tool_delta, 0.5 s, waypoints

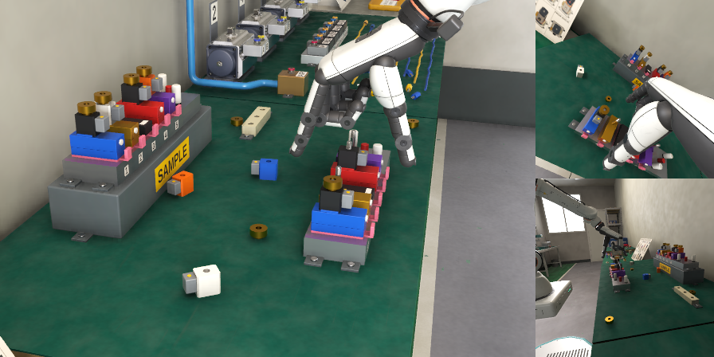R 125 379 937, 0 100 0, -97 0 24, 98, tips 21 -16 175, 24 144 178, 8 62 108, -14 57 94, -30 55 85. Base. Camera 517, 1 41 91, 100 -2 0

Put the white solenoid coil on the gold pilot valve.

R509506485500500500478t500518502i497485500m500500497r500500499l500500500 B500500500
